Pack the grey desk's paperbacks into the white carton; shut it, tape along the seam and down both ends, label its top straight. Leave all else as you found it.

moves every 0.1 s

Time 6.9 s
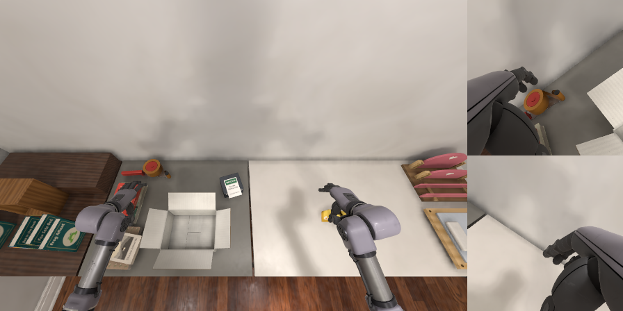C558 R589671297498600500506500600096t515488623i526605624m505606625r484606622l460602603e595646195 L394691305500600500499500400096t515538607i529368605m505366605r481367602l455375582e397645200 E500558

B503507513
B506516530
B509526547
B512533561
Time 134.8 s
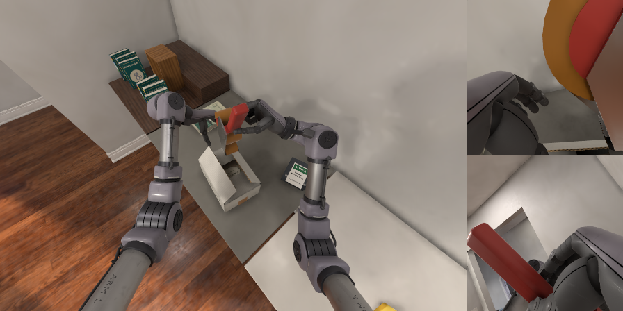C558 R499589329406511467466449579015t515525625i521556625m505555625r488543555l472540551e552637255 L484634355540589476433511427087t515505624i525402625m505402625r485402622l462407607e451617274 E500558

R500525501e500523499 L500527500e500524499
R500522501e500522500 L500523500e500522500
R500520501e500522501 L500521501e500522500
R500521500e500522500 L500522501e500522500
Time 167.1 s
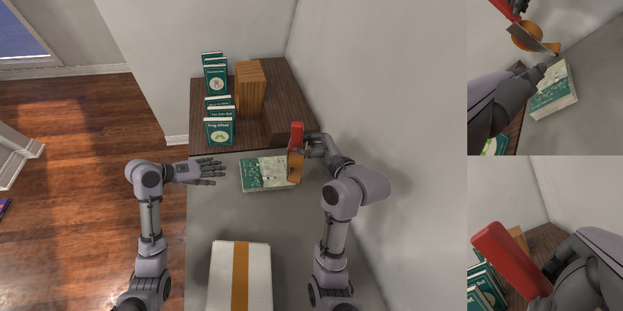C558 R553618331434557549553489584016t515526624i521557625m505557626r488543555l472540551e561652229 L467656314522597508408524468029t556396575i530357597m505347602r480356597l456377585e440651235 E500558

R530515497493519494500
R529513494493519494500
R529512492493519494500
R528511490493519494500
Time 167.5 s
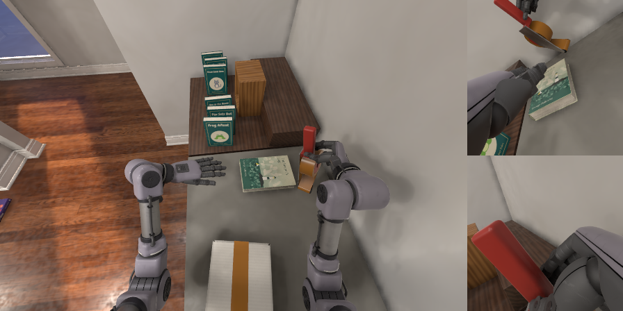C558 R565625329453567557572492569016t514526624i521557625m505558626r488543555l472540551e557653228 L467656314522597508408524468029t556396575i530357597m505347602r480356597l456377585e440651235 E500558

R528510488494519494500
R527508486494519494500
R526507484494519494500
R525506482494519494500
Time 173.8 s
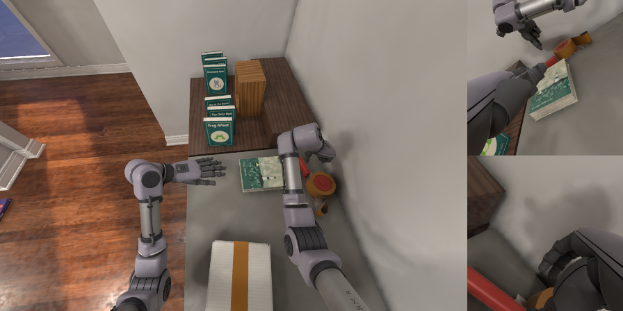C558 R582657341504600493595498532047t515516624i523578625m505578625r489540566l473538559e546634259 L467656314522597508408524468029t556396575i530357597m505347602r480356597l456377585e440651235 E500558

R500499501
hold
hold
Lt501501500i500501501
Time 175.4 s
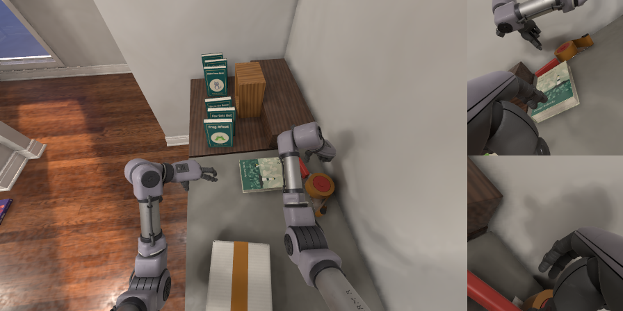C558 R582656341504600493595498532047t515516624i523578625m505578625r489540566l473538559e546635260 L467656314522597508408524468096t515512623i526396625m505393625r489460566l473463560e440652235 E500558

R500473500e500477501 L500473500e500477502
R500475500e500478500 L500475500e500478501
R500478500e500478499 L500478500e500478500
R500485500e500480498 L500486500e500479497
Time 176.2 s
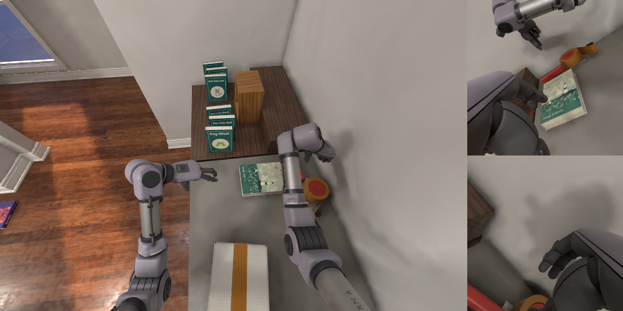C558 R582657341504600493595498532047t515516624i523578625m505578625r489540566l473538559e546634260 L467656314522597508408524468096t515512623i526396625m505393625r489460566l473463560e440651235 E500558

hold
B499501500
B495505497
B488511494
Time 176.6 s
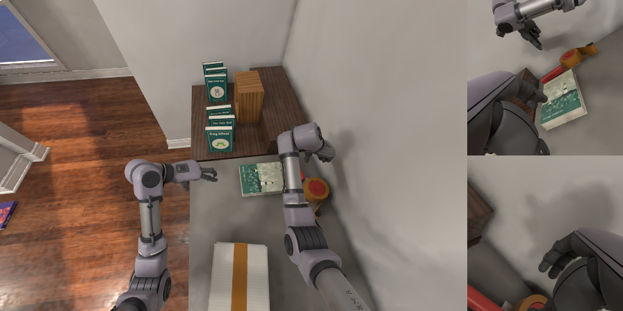C558 R583657341505600493595498532047t515516624i523578625m505578625r489540566l473538559e546634260 L467656315522597508408524469096t515512623i526396625m505393625r489460566l473463560e440651235 E500558

B480519489
B473527486
B466534482
B461539479
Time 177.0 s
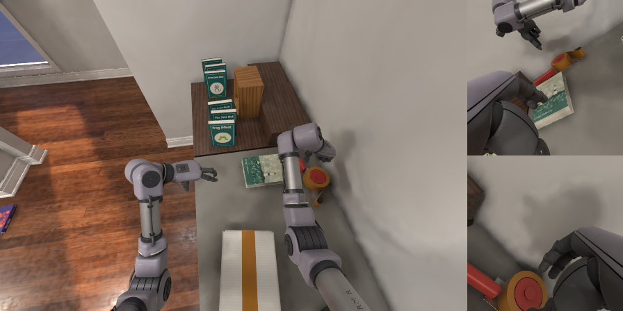C558 R582657341504600493595498532047t515516624i523578625m505578625r489540566l473538559e547634262 L467656314522597508408524468096t515512623i526396625m505393625r489460566l473463560e441651236 E500558

B456545476
B453549474
B451550474
B449552473
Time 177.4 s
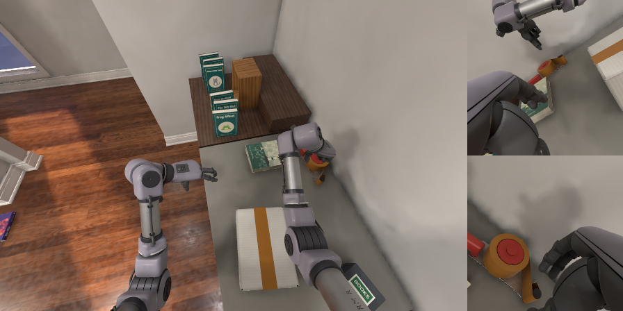C558 R582657341504600493595498532047t515516624i523578625m505578625r489540566l473538559e546634259 L467656314522597508408524468096t515512623i526396625m505393625r489460566l473463560e440651235 E500558

B449551473
B451550473
B453548474
B457544477
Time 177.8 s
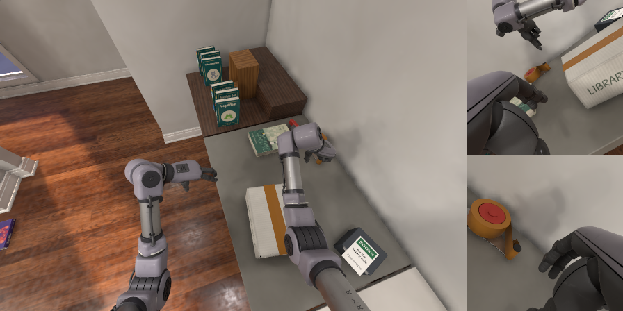C558 R582657341504600493595498532047t515516624i523578625m505578625r489540566l473538559e548634262 L467656314522597508408523468096t515512623i526396625m505393625r489460566l473463560e442651237 E500558

B461539480
B467534482
B473527485
B480520489
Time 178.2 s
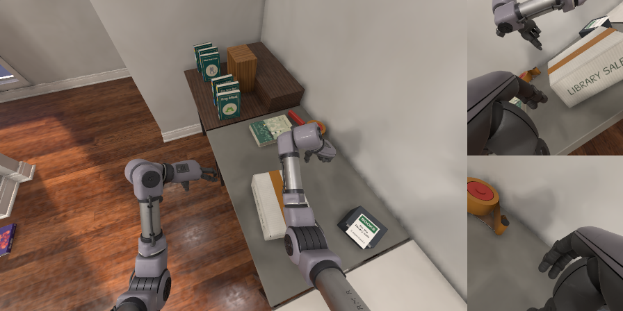C558 R582657341504600493595498532047t515516624i523578625m505578625r489540566l473538559e547634261 L467656314522597508408524468096t515512623i526396625m505393625r489460566l473463560e441651236 E500558

B487512493
B495505497
B498501496
B498501490
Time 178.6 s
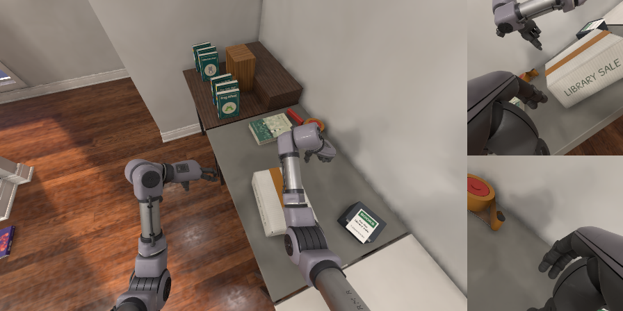C558 R582657341504600493595498532047t515516624i523578625m505578625r489540566l473538559e546634260 L467656315522597508408524468096t515512623i526396625m505393625r489460566l473463560e440651235 E500558

B496502482
B494504475
B492505468
B490506461
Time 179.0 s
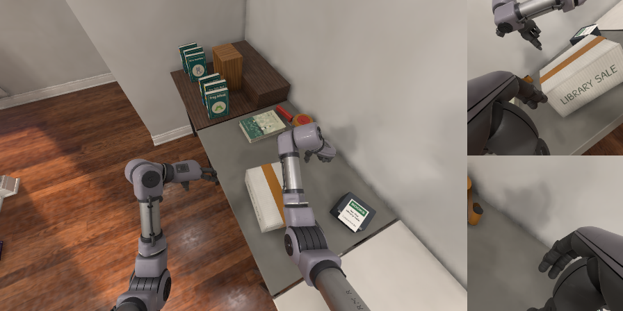C558 R582657341504600493595498532047t515516624i523578625m505578625r489540566l473538559e545634261 L467656314522597508408524468096t515512623i526396625m505393625r489460566l473463560e440651235 E500558

B489507454
B488509447
B487509442
B485510436
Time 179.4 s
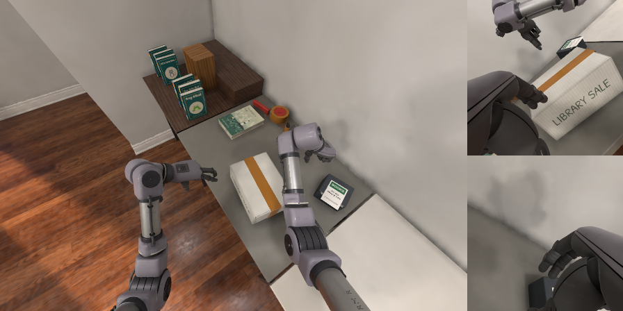C558 R582657341504600493595498532047t515516624i523578625m505578625r489540566l473538559e545634261 L467656314522597508408523469096t515512623i526396625m505393625r489460566l473463560e439651234 E500558

B484511431
B483512427
B482512422
B482513419
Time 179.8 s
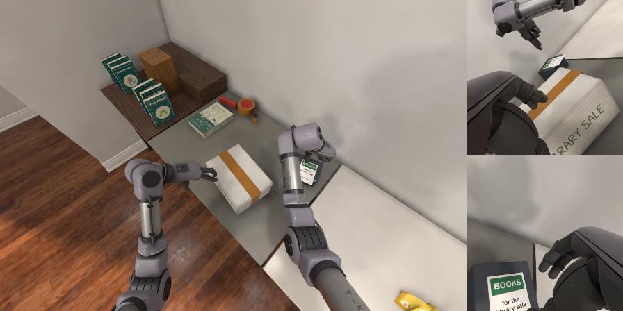C558 R582657341504600493595498532047t515516624i523578625m505578625r489540566l473538559e544634262 L467656314522597508408523469096t515512623i526396625m505393625r489460566l473463560e439651234 E500558

B481513417
B481514415
B480514412
B480515409
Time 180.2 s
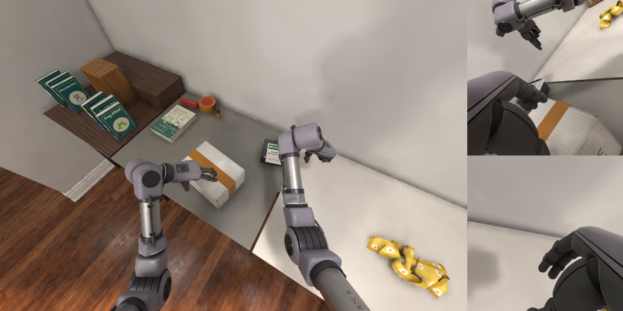C558 R582657341504600493595498532047t515516624i523578625m505578625r489540566l473538559e544634262 L467656314522597508408523469096t515512623i526396625m505393625r489460566l473463560e439651234 E500558

B480514411
B479515409
B479514410
B480514411
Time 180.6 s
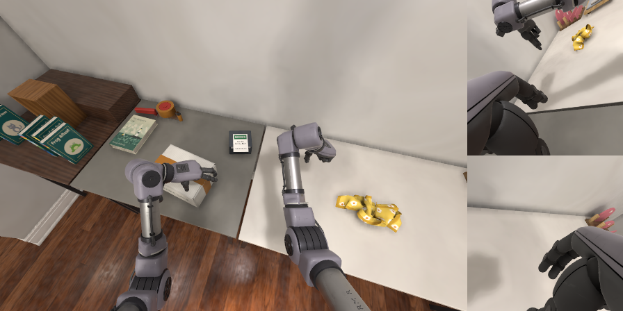C558 R582657341504600493595498532047t515516624i523578625m505578625r489540566l473538559e544634262 L467656314522597508408523468096t515512623i526396625m505393625r489460566l473463560e439651235 E500558

B481514414
B481514415
B481513418
B482512422
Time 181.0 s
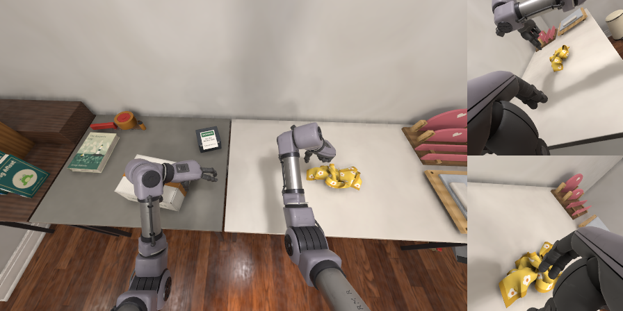C558 R582657341504600493595498532047t515516624i523578625m505578625r489540566l473538559e545634262 L467656314522597508408523468096t515512623i526396625m505393625r489460566l473463560e439651235 E500558

B483512426
B484511429
B485510436
B487509442
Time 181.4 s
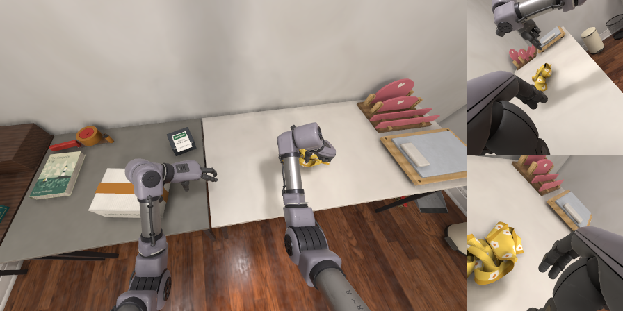C558 R582657341504600493595498532047t515516624i523578625m505578625r489540566l473538559e545634261 L467656314522597508408523468096t515512623i526396625m505393625r489460566l473463560e439651235 E500558

B488509446
B489507452
B490506460
B492505467
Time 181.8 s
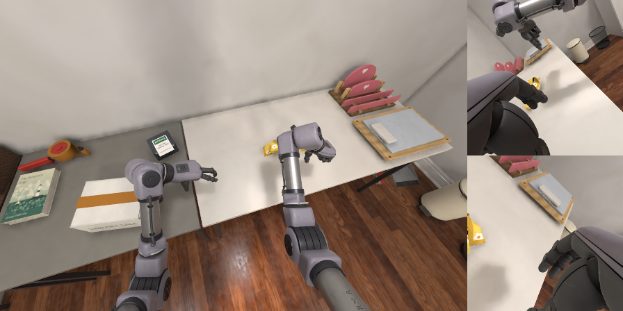C558 R582657341504600493595498532047t515516624i523578625m505578625r489540566l473538559e546634260 L467656314522597508408523468096t515512623i526396625m505393625r489460566l473463560e440651235 E500558

B494504473
B496503481
B497502489
hold
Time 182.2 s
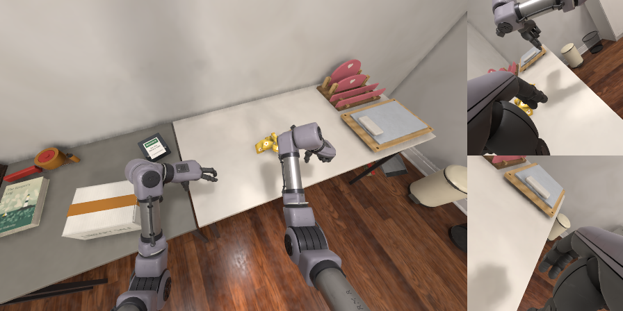C558 R582657341504600493595498532047t515516624i523578625m505578625r489540566l473538559e546634260 L467656314522597508408524468096t515512623i526396625m505393625r489460566l473463560e440651235 E500558

hold
hold
hold
hold
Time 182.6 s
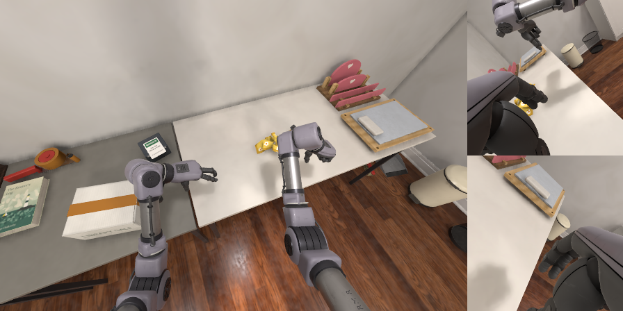C558 R582657341504600493595498532047t515516624i523578625m505578625r489540566l473538559e546634260 L467656314522597508408524468096t515512623i526396625m505393625r489460566l473463560e440651235 E500558

L499501501501500501500t500498501i500501500
L493508509503500504500t500494502i500504501m500504500
L486516518506499508500t500491501i499506500m500508500
L480522524509499513500t500490501i499506499m500510500
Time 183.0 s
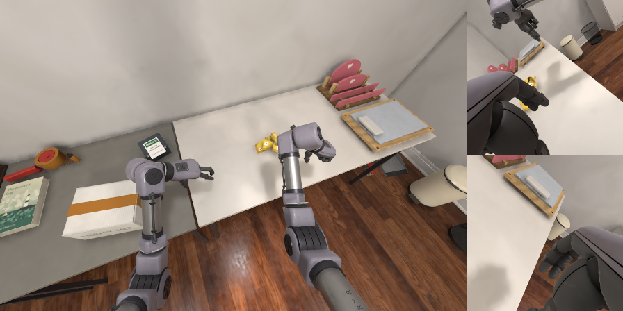C558 R582657341504600493595498532047t515516624i523578625m505578625r489540566l473538559e546634260 L464659318517598512407520469092t515507625i525402627m505397625r489460566l473463560e440651236 E500558

L477523525510500515500t500489500i499506499m500511500
L476523523510501517500t500490500i499507499m500511500
L475522522509502517500t500490500i499508500m500511500
L476520520508503518500t500490500i499510500m500511500
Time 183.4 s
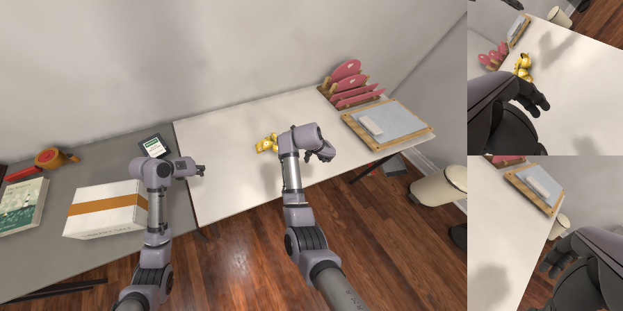C558 R582657341504600493595498532047t515516624i523578625m505578625r489540566l473538559e546634260 L452670330494596526404501472064t515492625i524413625m505413625r489460566l473463560e442649239 E500558

L475519518508504518500t500490500i499510500m500511500
L476517515507505518500t500491500i499511500m500511500
L476516514506506518500t500491500i499511500m500511500
L477514513505506518500t500491500i499511500m500511500
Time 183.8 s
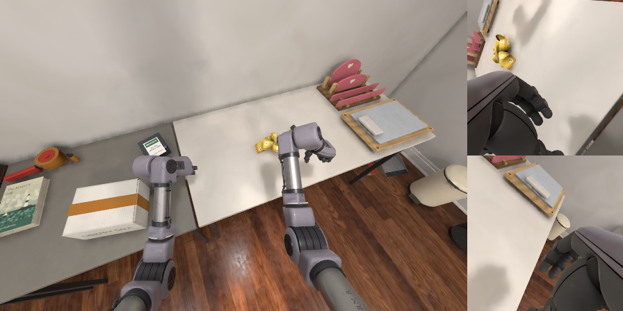C558 R582657341504600493595498532047t515516624i523578625m505578625r489540566l473538559e546634260 L442676336473589536404480479039t515481625i523427626m505427626r489460566l473463560e443648241 E500558

L479512512505506518500t500490500i499506500m500505500
L480511510504507518500t500496500i499506500m500505500
L481509509503508517500t500496500
L481508509502508517500t500496499i500504499m500504499
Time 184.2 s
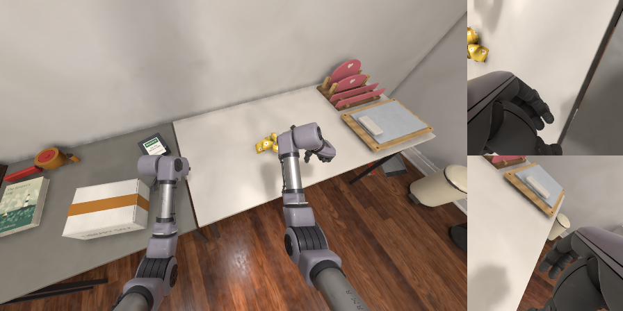C558 R582657341504600493595498532047t515516624i523578625m505578625r489540566l473538559e546634260 L434680341458580544409461486026t515475625i522433626m505433626r489460566l473463560e444647243 E500558

L481507509502508517500t501487497i499507498m500507498r500500497l500500498
L483506508501509517500t500499500i500499500m500501500r500500499l500500499
L484505507501509517500i500498501m500498501r500500501l500500501
L484504507500510517500l500500501
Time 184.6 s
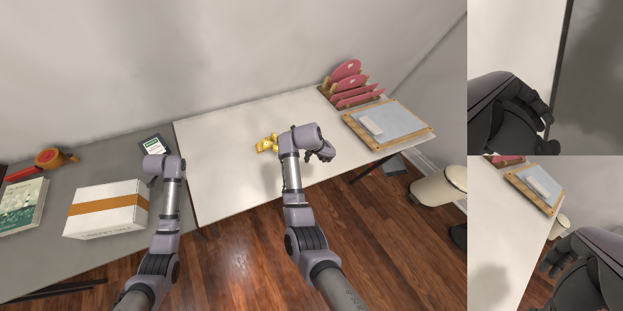C558 R582657341504600493595498532047t515516624i523578625m505578625r489540566l473538559e546634260 L425682345446566552422438496021t515471624i522434625m505435625r489460566l473463559e446646245 E500558

L486503507500510516500r500500501
L487501508499510516500
L488501507499510516500
L489501507498511516500
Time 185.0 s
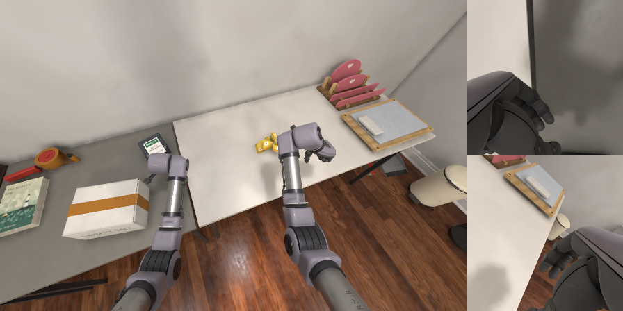C558 R582657341504600493595498532047t515516624i523578625m505578625r489540566l473538559e546634260 L420682348441555559436424506023t515472625i522434626m505434626r489460566l473463560e447645247 E500558

L490501506498511516500
L490499507498511516500
L492499507498511515500
L493498507497511515500
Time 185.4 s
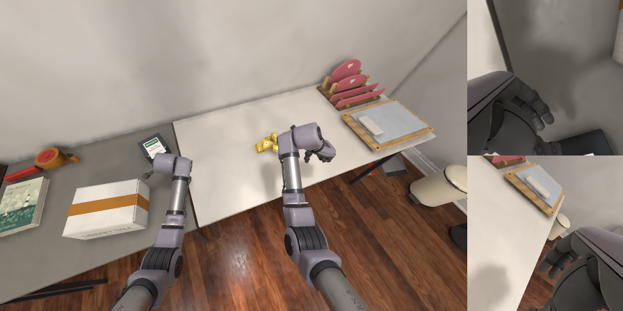C558 R582657341504600493595498532047t515516624i523578625m505578625r489540566l473538559e546634260 L416682351440542568459411519023t515472625i522434626m505434626r489460566l473463560e448644248 E500558

L494499507497510514500
L495499507497510513500
L496499506497509512500
L498498503498506508500
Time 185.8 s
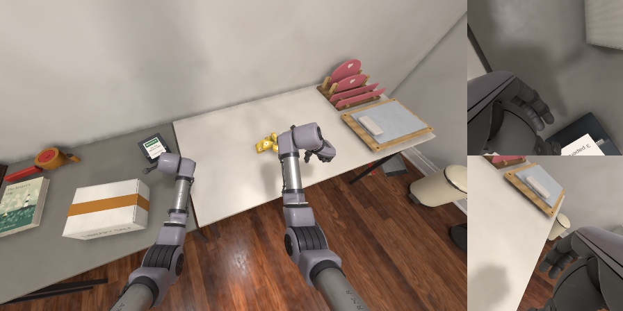C558 R582657341504600493595498532047t515516624i523578625m505578625r489540566l473538559e546634260 L414681354443534575478406527023t515472625i522434626m505434626r489460566l473463560e449643250 E500558

L499499501
hold
hold
L496502505
L492505510
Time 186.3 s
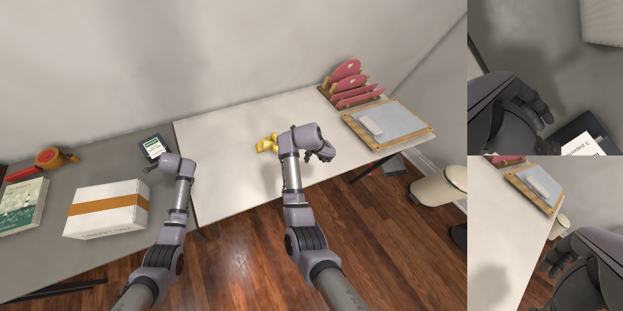C558 R582657341504600493595498532047t515516624i523578625m505578625r489540566l473538559e546634260 L413681355443534575480406527023t515472625i522434626m505434626r489460566l473463560e449642250 E500558

L488507515
L487507516
L487505515
L489503514500501500500
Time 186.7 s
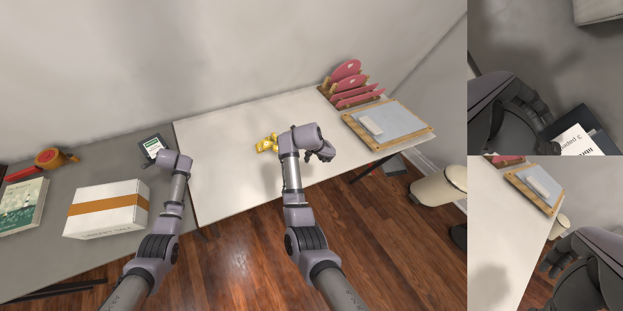C558 R582657341504600493595498532047t515516624i523578625m505578625r489540566l473538559e546634260 L409684361443534575480406527023t515472625i522434626m505434626r489460566l473463560e445638257 E500558

L490501512
L493501510
hold
L499500502
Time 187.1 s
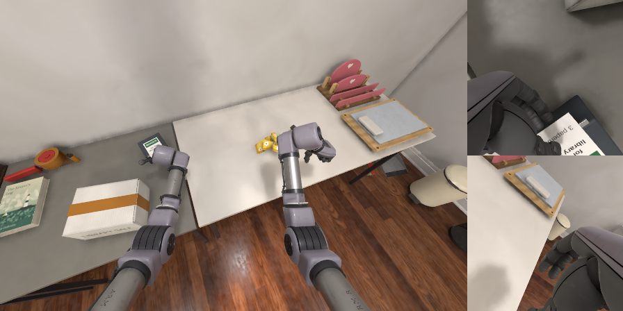C558 R582657341504600493595498532047t515516624i523578625m505578625r489540566l473538559e546634259 L405684365443534575480406527023t515472625i522434626m505434626r489460566l473463560e443634261 E500558

hold
Lt500495500i500505500m500504500
Lt500494500i499506500m500506500
Lt500494500i499506500
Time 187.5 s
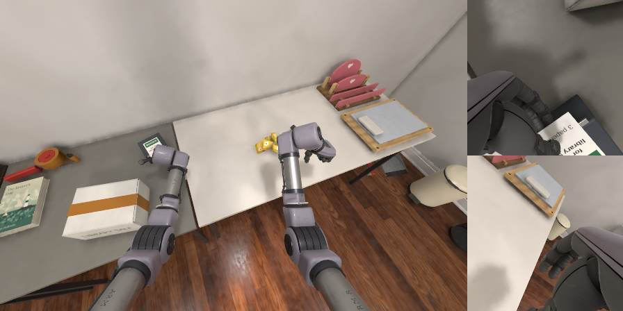C558 R582657341504600493595498532047t515516624i523578625m505578625r489540566l473538559e546634260 L405684365444534575480406527016t515469625i522438626m505437626r489460566l473463560e443634261 E500558

Lt500495500i499507500m500506500
Lt500495500i499506500m500506500
Lt500495500i499507500m500506500
Lt500495499i499506499m500506499
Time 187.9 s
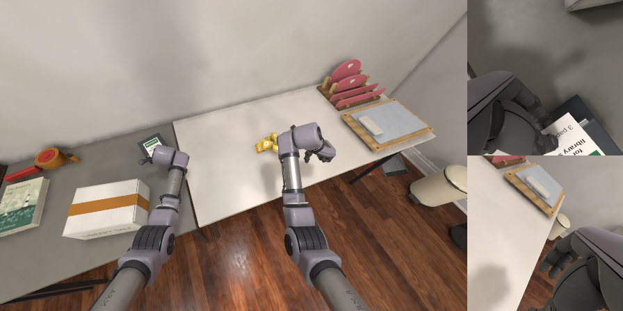C558 R582657341504600493595498532047t515516624i523578625m505578625r489540566l473538559e546634260 L405684365444534575480406527003t515462625i521445626m505444626r489460566l473463560e443634261 E500558

Lt500494499m500505499
Lt500496499i500504499m500502499r500500499
Lt500494498i500504499m500502499r500500497l500500498
hold
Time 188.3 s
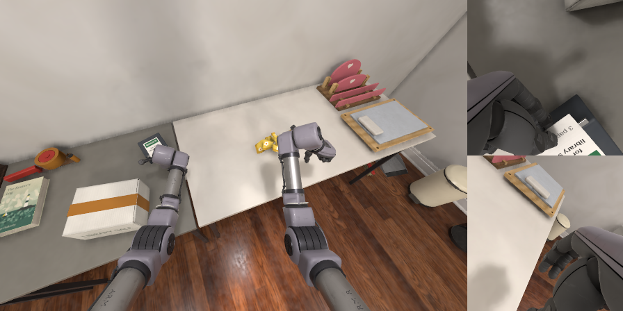C558 R582657341504600493595498532047t515516624i523578625m505578625r489540566l473538559e546634260 L405684365444534575480406527000t515461625i521448626m505447625r489460565l473463559e443634261 E500558

Lt501493498i500505498m500503499r500500497l500500497
Lr500500497
L501498498r500500497l500500498
L504494495
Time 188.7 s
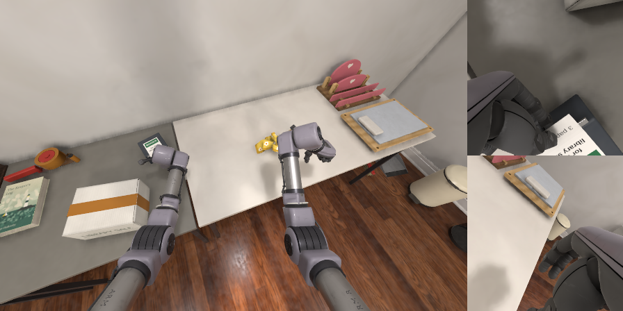C558 R582657341504600493595498532047t515516624i523578625m505578625r489540566l473538559e546634260 L405684365444533575480406527000t515460624i521448626m505448625r489460561l473463556e443634261 E500558

L508490490r500499498l500499498
L511487486
L510481487
L508474489
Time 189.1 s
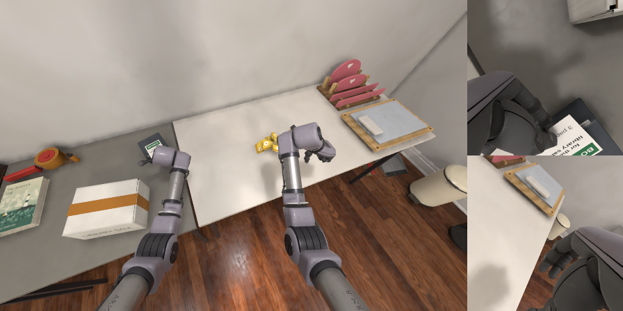C558 R582657341504600493595498532047t515516624i523578625m505578625r489540566l473538559e546634260 L408680361444534575480406527000t515460625i521449625m505448625r488459559l473462554e445639256 E500558

L508465490
L508460490
L508455491
L506455492
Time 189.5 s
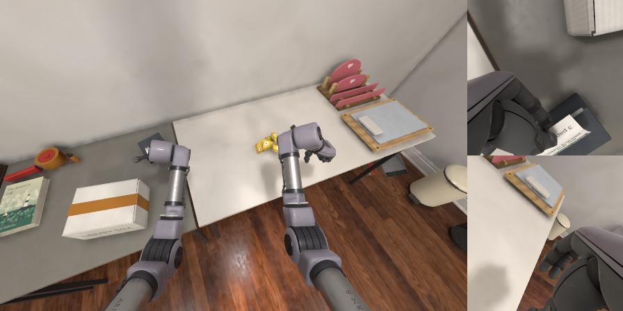C558 R582657341504600493595498532047t515516624i523578625m505578625r489540566l473538559e546634260 L412663356444534576480406527000t515460625i521449625m505448625r488459559l473462554e448640254 E500558

L506456492
L506463493
L504473496
L501487498
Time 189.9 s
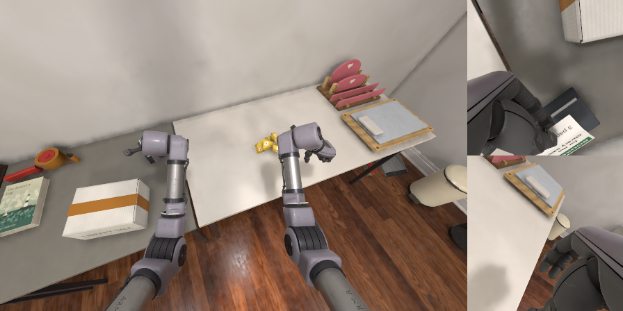C558 R582657341504600493595498532047t515516624i523578625m505578625r489540566l473538559e546634260 L414648353444534576480406527000t515460625i521449625m505448625r488459559l473462554e451638255 E500558

hold
hold
hold
Rt505502501i500504500m500501501
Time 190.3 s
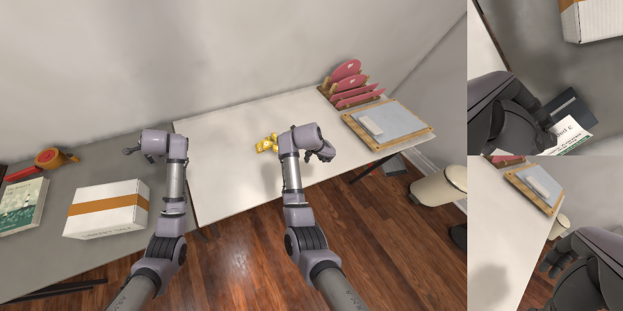C558 R582657341504600493595498532047t515516624i523578625m505578625r489540566l473538559e546634260 L414647353444534575480406527000t515460625i521449625m505448625r488459559l473462554e451638256 E500558

Rt528516499i502519499m500510502r500499507l500500501
Rt549538487i504541491m500533502r500508533l501499513
Rt548558469i506553479m500561487r497549553l496522540
Rt520566456i505541477m500561476r492593532l487565537
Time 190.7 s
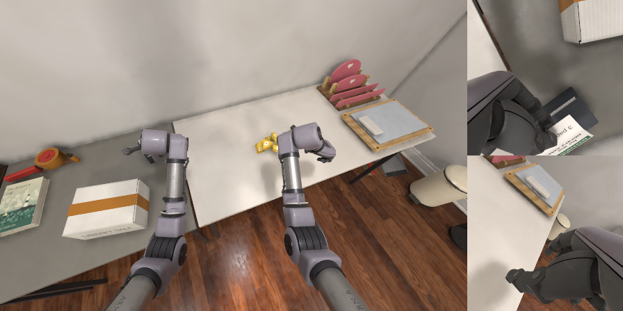C558 R582657341504600493595498532051t565549613i527618617m505613627r489549602l473538577e546634260 L414647353444534575480406527000t515460625i521449625m505448625r488459559l473462554e451638256 E500558

Rt493553463i502521485r492591500l483581511
Ri501508493l487559489
Rt491511493i501506494m500505495r498518487
Rt493505498m500502497r499507494l498507494
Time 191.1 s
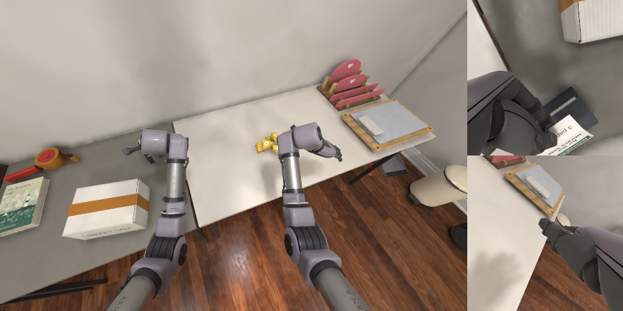C558 R582657341504600493595498532030t560601576i530641600m505652604r480639602l457617590e546634260 L414647353444534575480406527000t515460625i521449625m505448625r488459559l473462554e451638256 E500558

Rt496503498r500504496l499505495 B498503503
Ri500502497m500502498r500503497 B493512512
Rt497501499m500503497r500502498 B485524525
B477536538
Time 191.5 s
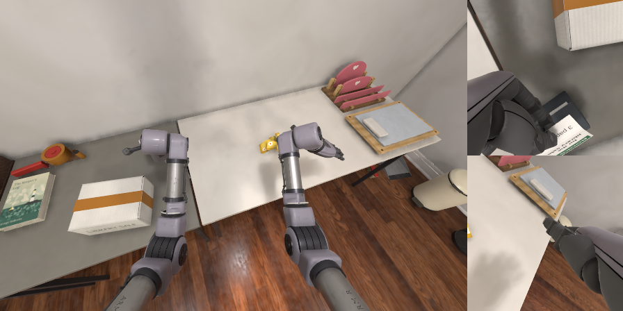C558 R583656341505600493595498532028t556604574i530642599m505652604r480644598l456622585e543634259 L415647354444534575480406527000t515460625i521449625m505448625r488459559l473462554e448638254 E500558

Rt500499500m500502497 B471545548
Rt501500500i500502497m500501499 B467551554
Rm500499500 B465553556
B466552555
